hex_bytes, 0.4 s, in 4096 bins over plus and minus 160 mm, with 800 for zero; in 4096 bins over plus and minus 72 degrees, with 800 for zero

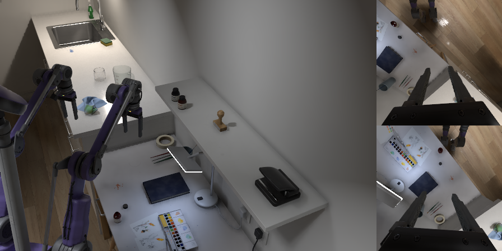R -242 1027 1357, -5 100 -1, -92 -4 40, 66. L -558 1023 1477, 0 100 0, -96 0 28, 46. Camera 1436, 1 59 81, 100 -1 0

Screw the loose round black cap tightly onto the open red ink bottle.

9CF774A8C71B8AC9692CD9504EAAC77FD7FE66A6CC
